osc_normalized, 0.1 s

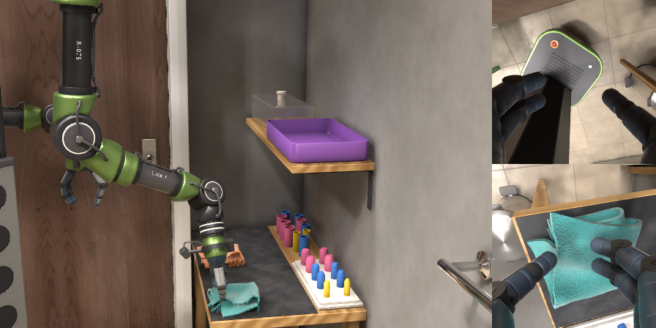R 307 -389 803, 24 4 -97, 68 71 20, 33, tips 0 -26 145, 12 24 147, -12 24 147. L 258 60 955, 0 0 -100, 45 -89 0, 56, tips 0 37 145, 12 -36 147, -12 -36 146. Base. Camera -812 -1319 1480, 77 59 -24, 61 -79 0

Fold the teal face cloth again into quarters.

[0.000, 0.000, 0.000, -0.001, 0.009, -0.006, 0.48, 0.000, 0.000, 0.000, 0.000, 0.000, 0.000, 0.000, 0.000, 0.000, 0.000, 0.000, 0.000, 0.000, 0.000, 0.000, 0.12, 0.000, 0.000, 0.000, 0.000, 0.000, 0.000, 0.000, 0.000, 0.000, 0.000, 0.000, 0.000]
